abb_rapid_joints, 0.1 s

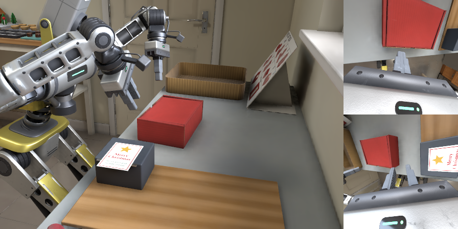R joints 115 63 -84 105 -58 86 -138, 412 -202 188, 16 48 -86, 16 -87 -46, 28. L joints 135 49 -106 118 123 -73 61, 367 115 156, 17 -31 -93, -12 -95 30, 0. Torso joints 222. Base. Camera 731 -890 480, -27 87 -40, 95 31 2
T_ROB_R: MoveAbsJ [115.3,62.9,-83.7,104.7,-57.7,86.2,-137.8], vmax, fine, tool0;
T_ROB_R: g_MoveTo 28.0;
T_ROB_L: MoveAbsJ [135.0,49.3,-105.5,118.1,122.8,-73.3,60.6], vmax, fine, tool0;
T_ROB_L: g_MoveTo 0.0;
Set_torso [221.8];
Set_base [0.0,0.0,0.0];

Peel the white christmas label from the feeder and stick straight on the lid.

T_ROB_R: MoveAbsJ [113.3,69.7,-83.5,101.0,-56.0,88.7,-145.4], vmax, fine, tool0;
T_ROB_L: MoveAbsJ [129.2,49.7,-104.5,111.0,125.0,-73.4,49.6], vmax, fine, tool0;
Set_base [-0.1,0.1,0.0];
